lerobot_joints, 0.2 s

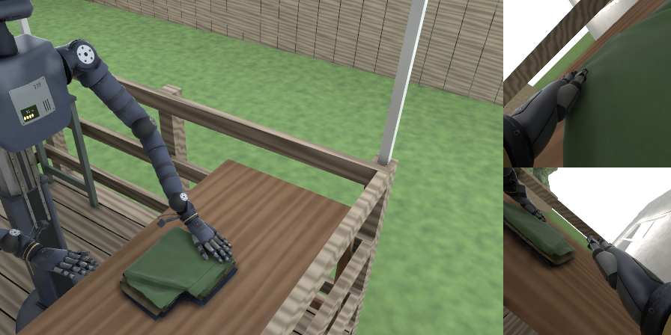R joints -16 44 -47 106 -77 -35 109, 371 -175 95, 54 13 -83, 81 20 55, 29, tips 55 104 74, 27 143 97, 4 153 102, -17 145 98, -40 122 85. L joints 27 22 -57 53 -22 -15 73, 603 179 -4, 27 -6 -96, -94 19 -28, 30, tips 56 -104 74, 27 -144 97, 5 -153 102, -17 -145 97, -40 -124 84. Torso joints 879. Base. Camera 1322 -720 1224, -42 69 -59, 85 53 2
{"right_j1.pos": -15.8, "right_j2.pos": 43.6, "right_j3.pos": -46.8, "right_j4.pos": 106.0, "right_j5.pos": -77.4, "right_j6.pos": -35.3, "right_j7.pos": 109.1, "right_grip.pos": 31, "right_thumb_x.pos": 55.1, "right_thumb_y.pos": 103.7, "right_thumb_z.pos": 74.3, "right_index_x.pos": 26.5, "right_index_y.pos": 143.3, "right_index_z.pos": 97.3, "right_middle_x.pos": 4.0, "right_middle_y.pos": 153.0, "right_middle_z.pos": 102.0, "right_ring_x.pos": -17.4, "right_ring_y.pos": 144.8, "right_ring_z.pos": 97.6, "right_little_x.pos": -39.7, "right_little_y.pos": 122.4, "right_little_z.pos": 84.9, "left_j1.pos": 27.2, "left_j2.pos": 22.0, "left_j3.pos": -57.3, "left_j4.pos": 53.1, "left_j5.pos": -22.4, "left_j6.pos": -14.7, "left_j7.pos": 73.3, "left_grip.pos": 31, "left_thumb_x.pos": 55.7, "left_thumb_y.pos": -103.6, "left_thumb_z.pos": 74.3, "left_index_x.pos": 26.7, "left_index_y.pos": -143.5, "left_index_z.pos": 96.8, "left_middle_x.pos": 4.6, "left_middle_y.pos": -153.0, "left_middle_z.pos": 101.9, "left_ring_x.pos": -17.3, "left_ring_y.pos": -145.3, "left_ring_z.pos": 97.0, "left_little_x.pos": -40.3, "left_little_y.pos": -124.4, "left_little_z.pos": 83.6, "t1.pos": 879.3, "forward.pos": 0.0, "left.pos": 0.0, "turn_left.pos": 0.0}

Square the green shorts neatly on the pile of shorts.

{"right_j1.pos": -15.6, "right_j2.pos": 43.5, "right_j3.pos": -46.8, "right_j4.pos": 106.0, "right_j5.pos": -76.9, "right_j6.pos": -35.2, "right_j7.pos": 108.7, "right_grip.pos": 30, "right_thumb_x.pos": 54.7, "right_thumb_y.pos": 103.9, "right_thumb_z.pos": 74.4, "right_index_x.pos": 26.7, "right_index_y.pos": 143.0, "right_index_z.pos": 97.5, "right_middle_x.pos": 4.1, "right_middle_y.pos": 152.5, "right_middle_z.pos": 102.5, "right_ring_x.pos": -17.4, "right_ring_y.pos": 144.2, "right_ring_z.pos": 97.4, "right_little_x.pos": -39.5, "right_little_y.pos": 122.2, "right_little_z.pos": 85.3, "left_j1.pos": 29.6, "left_j2.pos": 22.7, "left_j3.pos": -61.8, "left_j4.pos": 52.7, "left_j5.pos": -16.4, "left_j6.pos": -16.3, "left_j7.pos": 72.0, "left_grip.pos": 15, "left_thumb_x.pos": 56.2, "left_thumb_y.pos": -103.7, "left_thumb_z.pos": 74.4, "left_index_x.pos": 25.2, "left_index_y.pos": -140.7, "left_index_z.pos": 100.4, "left_middle_x.pos": 3.5, "left_middle_y.pos": -146.5, "left_middle_z.pos": 108.6, "left_ring_x.pos": -17.2, "left_ring_y.pos": -144.4, "left_ring_z.pos": 98.0, "left_little_x.pos": -40.2, "left_little_y.pos": -124.8, "left_little_z.pos": 83.7, "t1.pos": 879.0, "forward.pos": 0.0, "left.pos": 0.0, "turn_left.pos": 0.0}
